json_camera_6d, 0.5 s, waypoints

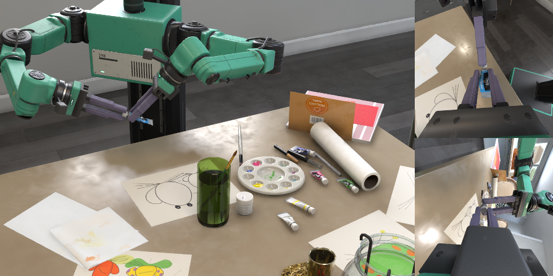R -224 -64 1775, 92 29 26, 38 -79 -47, 14. L -192 -61 1780, -68 66 32, -8 -50 86, 20. Camera 1736, 1 -87 -50
{"right": {"position": [-0.224, -0.064, 1.775], "rotation": [-0.070, -0.533, 0.843, 0.384, -0.795, -0.470], "gripper": 0.014}, "left": {"position": [-0.192, -0.061, 1.780], "rotation": [-0.725, -0.564, -0.395, -0.083, -0.499, 0.863], "gripper": 0.020}}

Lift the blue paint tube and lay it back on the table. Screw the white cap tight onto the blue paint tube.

{"right": {"position": [-0.223, -0.064, 1.776], "rotation": [0.300, -0.954, 0.000, 0.247, 0.078, -0.966], "gripper": 0.000}, "left": {"position": [-0.193, -0.061, 1.780], "rotation": [-0.724, -0.563, -0.399, -0.089, -0.498, 0.863], "gripper": 0.000}}
